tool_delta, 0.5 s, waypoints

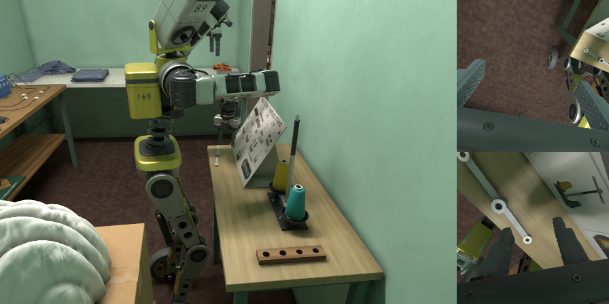R 7 593 1308, 0 100 -1, 94 0 -33, 48. L -65 253 1677, 0 100 0, 28 0 -96, 110. Base. Camera 689, 1 44 90, 100 -2 0

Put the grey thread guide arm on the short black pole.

R519448561500500463500 L500500500 B500500500
